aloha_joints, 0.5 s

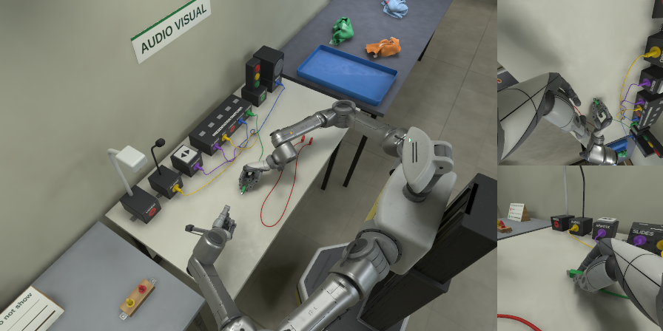R joints 62 41 -64 98 -131 36 -108, 618 76 17, -3 60 -80, 94 28 18, 0, tips 18 49 132, 16 71 136, 7 47 71, -11 45 62. L joints 41 90 -51 104 -43 50 -69, 562 273 157, 30 -95 -8, 3 -7 100, 11, tips 17 -31 122, 18 -71 123, 7 -47 80, -11 -44 71. Torso joints 556. Base. Camera 165 724 1206, 34 -50 -79, -83 -56 0
[0.719, 1.569, -0.890, 1.819, -0.754, 0.881, -1.205, 0.11, 0.017, -0.031, 0.122, 0.018, -0.071, 0.123, 0.007, -0.047, 0.080, -0.011, -0.044, 0.071, 1.091, 0.716, -1.117, 1.716, -2.288, 0.627, -1.887, 0.00, 0.018, 0.049, 0.132, 0.016, 0.071, 0.136, 0.007, 0.047, 0.071, -0.011, 0.045, 0.062, 0.556, 0.000, 0.000, 0.000]

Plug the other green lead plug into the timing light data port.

[0.718, 1.569, -0.890, 1.819, -0.754, 0.880, -1.206, 0.11, 0.017, -0.031, 0.122, 0.018, -0.069, 0.123, 0.007, -0.047, 0.080, -0.011, -0.044, 0.071, 1.105, 0.724, -1.113, 1.723, -2.270, 0.636, -1.888, 0.00, 0.021, 0.067, 0.124, 0.019, 0.052, 0.130, 0.007, 0.048, 0.068, -0.011, 0.046, 0.061, 0.556, 0.000, 0.000, 0.000]
